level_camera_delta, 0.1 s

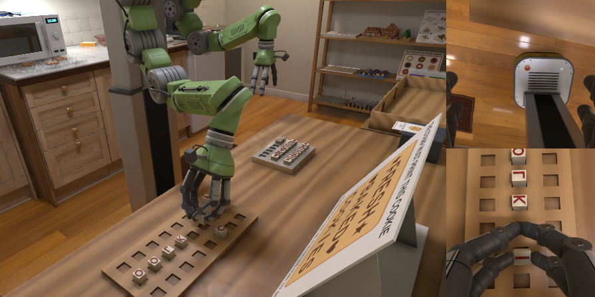R -59 431 536, -28 88 -38, -80 0 60, 0, tips 18 -6 146, 18 7 146, -18 18 147, -18 -15 147. L 158 359 1225, 0 100 0, -46 0 -89, 126, tips 18 74 147, 18 -74 147, -18 -74 147, -18 74 147. Base. Camera 486, -1 46 89, 100 2 0

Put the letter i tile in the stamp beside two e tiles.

R501492500500500500500t500502499i500497499m500496499r500505499 L500500500500500500500 B500500500
